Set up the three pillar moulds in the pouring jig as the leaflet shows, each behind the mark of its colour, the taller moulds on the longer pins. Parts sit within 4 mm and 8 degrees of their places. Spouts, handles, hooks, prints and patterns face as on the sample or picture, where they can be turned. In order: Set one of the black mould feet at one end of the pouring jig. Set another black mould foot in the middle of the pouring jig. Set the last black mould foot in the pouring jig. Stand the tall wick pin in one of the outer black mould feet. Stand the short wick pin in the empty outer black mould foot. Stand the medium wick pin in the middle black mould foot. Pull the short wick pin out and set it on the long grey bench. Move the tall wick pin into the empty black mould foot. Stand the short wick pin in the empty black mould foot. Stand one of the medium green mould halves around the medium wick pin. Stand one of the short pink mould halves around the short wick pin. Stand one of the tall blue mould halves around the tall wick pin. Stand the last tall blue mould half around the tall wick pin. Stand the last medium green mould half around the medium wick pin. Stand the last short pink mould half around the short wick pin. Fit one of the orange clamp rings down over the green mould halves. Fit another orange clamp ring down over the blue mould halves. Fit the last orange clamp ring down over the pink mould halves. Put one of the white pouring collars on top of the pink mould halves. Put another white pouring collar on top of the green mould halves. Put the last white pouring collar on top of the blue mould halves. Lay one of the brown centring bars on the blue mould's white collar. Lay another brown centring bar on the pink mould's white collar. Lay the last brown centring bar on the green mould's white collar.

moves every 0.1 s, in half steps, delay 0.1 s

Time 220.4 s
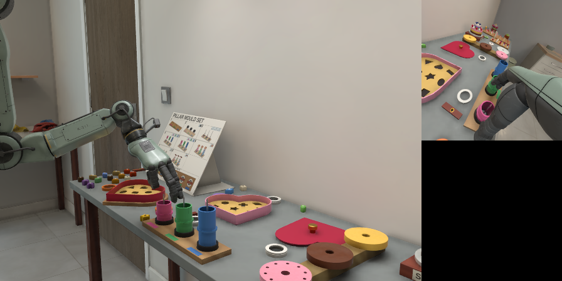C510 R465586531517598512558500419115t519488648i531624650m508625650r487549579e355552517

R492472521500494500500t500511500i500491500m500490500
R483480539500488502500t500511500i500490500m500489500
R475494562497478504500t500511500i500489500m500489500
R469506581497470504500i500489500m500489500
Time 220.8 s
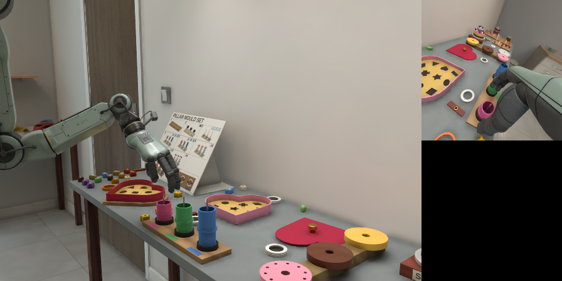C510 R463581535516598513562500421091t519503649i531612650m508614650r487549579e356552517

R465514589497466504500t500507500i500494500m500489500
R462516592497466504500i500494500m500495500
R462516594499466504500t500504500i500496500m500495500
R464516593499464504500i500497500m500498500
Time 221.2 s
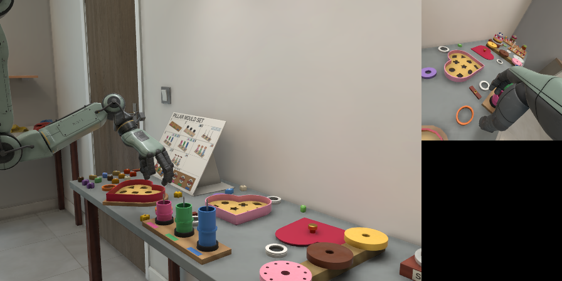C510 R455583554511599513579499439070t519512649i531601650m508601650r487549579e353552516

R464518593497464504500t501513499i500493500m500493499r500500498
R464518595497464504500t500501500i500499500m500498500r500500501
R462516594497466504500t500507500i500496500m500496500r500500499
R462516594497466504500t500494500i500502500m500502500r500500501
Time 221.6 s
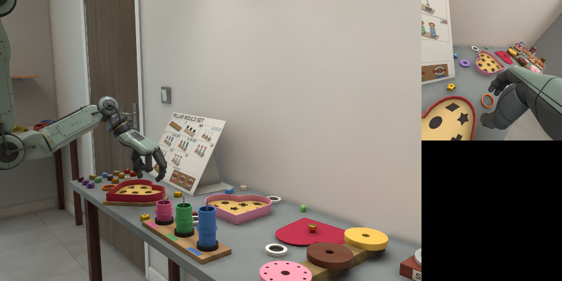C510 R446587575506599512593499462056t520520648i531595650m508596649r487549578e354552516

R464516595495464503500t500496500i500502500m500501500
R464516595496464501500
R462518594498464502500
R461516596498464502500
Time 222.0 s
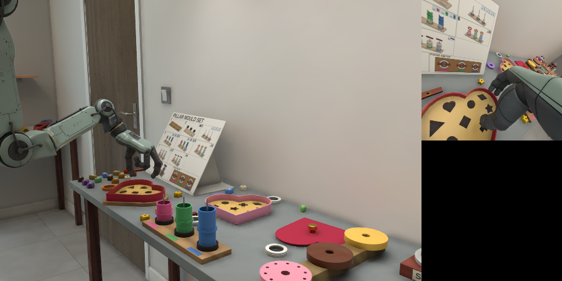C510 R437590596502600508599499488063t519515648i531597650m508597649r487549579e358552521

R462516594498466502500
R463516596498466502500
R463516596496464501500
R462516594496464499500
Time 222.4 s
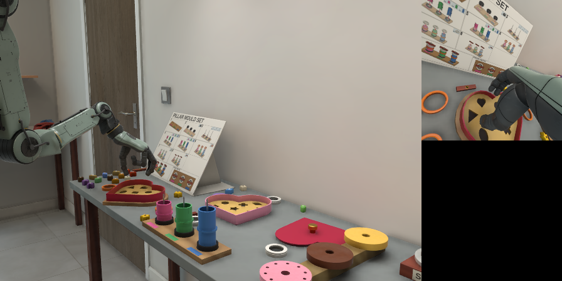C510 R428594617499600505599500514064t519515648i531598650m508597649r487549579e361551529

R463516590498466500500
R466514583498470500500
R474514566498476500500
R482516547498482500500
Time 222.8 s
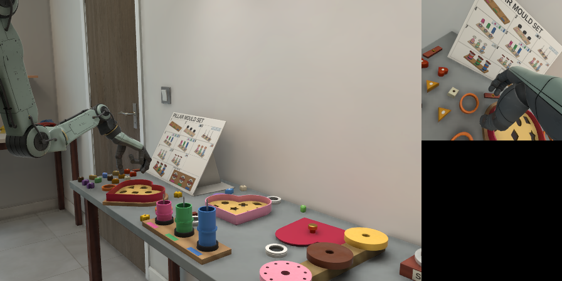C510 R419597636499600501592500539064t519515648i531598650m508597649r487549579e363549539

R490524527500488500500
R496528511502492500500
R499518504
R500506500
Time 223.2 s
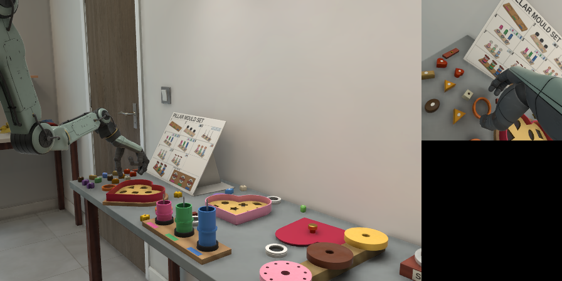C510 R416602643499600500588501548064t519515648i531598650m508597649r487549579e364548543

hold
hold
R500514500
R498530500500500498500
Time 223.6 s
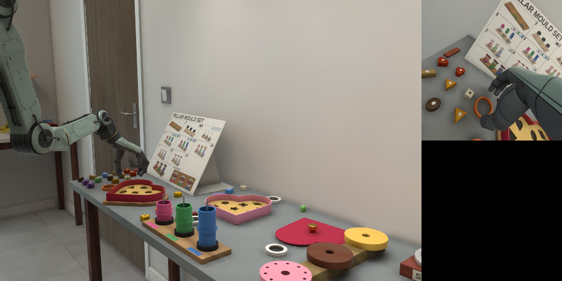C510 R416603643499600500587500549064t519515648i531598650m508597649r487549579e364549543

R498532498
R498526500
R500514500
hold
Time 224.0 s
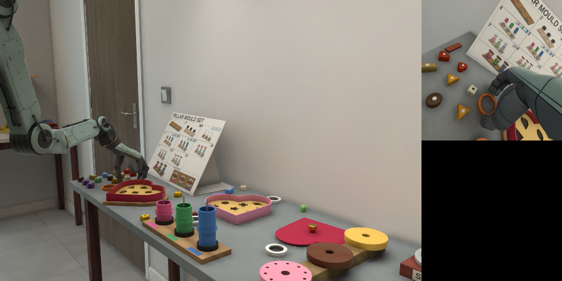C510 R416609643500600500587500549064t519515648i531598650m508597649r487549579e364549543

hold
hold
Rt500504500i500496500m500497500
Rt500506500i500493500m500493500
Ri500490500m500490500
